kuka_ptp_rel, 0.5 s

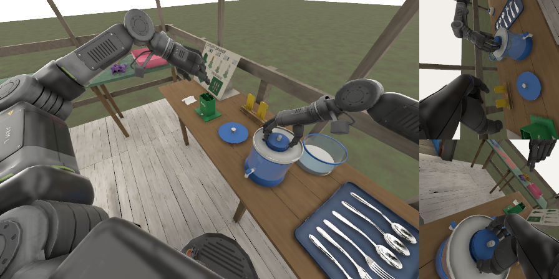R joints 96 35 -88 92 109 -61 -28, 487 -48 203, 0 -1 -100, 14 99 -1, 66, tips 14 8 124, 23 88 125, 4 89 125, -13 84 122, -28 85 109. L joints 106 65 -83 91 119 -62 -80, 549 288 332, 61 -3 -80, 4 100 0, 45, tips 15 -6 125, 15 -87 126, 6 -44 74, -10 -41 65, -22 -39 60. Torso joints 267. Base. Head 24 45. Camera 96 34 575, 60 29 -75, 40 -91 -2

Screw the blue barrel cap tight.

R: PTP_REL {A1 6.99, A2 -0.57, A3 -8.36, A4 14.51, A5 -34.36, A6 -1.04, A7 69.36}
R: GRIP(51.1)
L: PTP_REL {A1 -0.24, A2 -0.04, A3 -0.10, A4 -0.01, A5 -0.03, A6 0.20, A7 -0.10}
SET_torso({t1 1.6})
